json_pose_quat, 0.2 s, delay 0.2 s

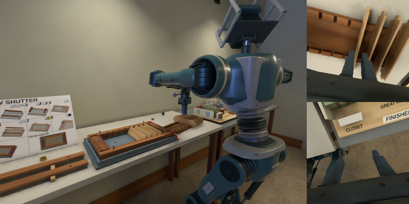R 329 -373 162, 0 0 -100, 10 -100 1, 63. L 435 4 101, 0 0 -100, 31 -95 0, 16. Base. Camera -391 695 388, 87 -45 -19, -46 -89 0
{"right": {"position": [0.329, -0.373, 0.162], "rotation": [0.003, 0.999, 0.050, 0.001], "gripper": 0.063}, "left": {"position": [0.435, 0.004, 0.101], "rotation": [0.002, 0.988, 0.156, -0.001], "gripper": 0.016}, "base": [0.000, 0.000, 0.000]}

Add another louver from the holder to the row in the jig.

{"right": {"position": [0.329, -0.374, 0.162]}, "left": {"position": [0.435, 0.003, 0.098], "rotation": [0.003, 0.988, 0.152, 0.002]}}
